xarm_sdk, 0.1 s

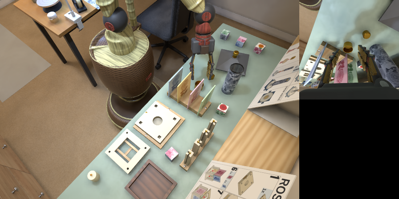R 533 -1 74, 23 -30 -93, 80 60 0, 64. Camera 723 -582 848, -35 38 -86, 82 57 -9
arm.set_servo_cartesian([533.3, -1.1, 74.1, 180.0, 22.3, 127.1])
arm.set_gripper_position(414)

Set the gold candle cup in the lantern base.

arm.set_servo_cartesian([536.9, -5.9, 73.6, 180.1, 22.3, 117.6])
